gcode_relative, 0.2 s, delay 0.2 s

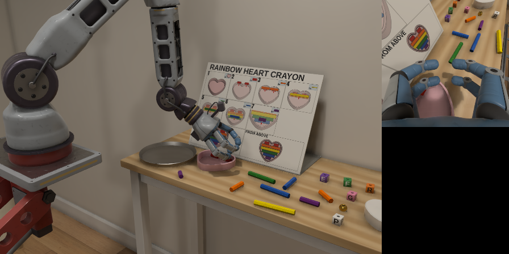R 697 -339 66, 31 -70 -65, -91 -41 1, 22, tips 18 -19 131, 18 19 131, -18 19 131, -18 -19 131. Base. Camera -235 -923 535, 73 59 -33, 62 -78 -3

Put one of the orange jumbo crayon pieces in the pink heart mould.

G91 G1 X-10.5 Y-8.5 Z-0.5 A-0.1 B-0.2 C8.0 S22.3
